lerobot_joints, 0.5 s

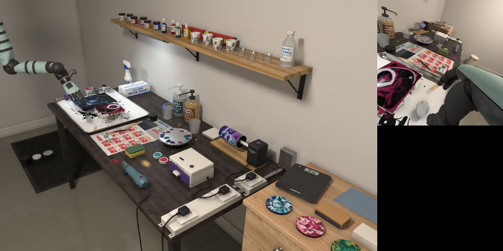R joints -51 2 97 37 -57 18, 376 327 155, 0 29 -96, 100 0 0, 65, tips 15 9 125, 24 89 126, 5 88 125, -11 40 65, -27 38 59. Torso joints 508. Base. Camera 2268 -260 959, -71 53 -46, 60 80 1
{"j1.pos": -51.2, "j2.pos": 2.2, "j3.pos": 96.5, "j4.pos": 36.8, "j5.pos": -57.4, "j6.pos": 18.3, "grip.pos": 68, "thumb_x.pos": 15.2, "thumb_y.pos": 8.7, "thumb_z.pos": 124.5, "index_x.pos": 24.3, "index_y.pos": 89.0, "index_z.pos": 125.9, "middle_x.pos": 5.0, "middle_y.pos": 88.3, "middle_z.pos": 124.9, "ring_x.pos": -11.3, "ring_y.pos": 40.1, "ring_z.pos": 65.1, "little_x.pos": -27.1, "little_y.pos": 37.9, "little_z.pos": 58.6, "t1.pos": 508.2, "forward.pos": 0.0, "left.pos": 0.0, "turn_left.pos": 0.0}

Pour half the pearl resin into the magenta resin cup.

{"j1.pos": -38.3, "j2.pos": -6.3, "j3.pos": 97.2, "j4.pos": 8.6, "j5.pos": -47.2, "j6.pos": 38.2, "grip.pos": 68, "thumb_x.pos": 15.2, "thumb_y.pos": 6.4, "thumb_z.pos": 124.3, "index_x.pos": 24.2, "index_y.pos": 86.8, "index_z.pos": 125.8, "middle_x.pos": 5.0, "middle_y.pos": 87.7, "middle_z.pos": 125.2, "ring_x.pos": -11.3, "ring_y.pos": 39.7, "ring_z.pos": 66.4, "little_x.pos": -27.1, "little_y.pos": 36.9, "little_z.pos": 59.6, "t1.pos": 508.2, "forward.pos": 0.0, "left.pos": 0.0, "turn_left.pos": 0.0}
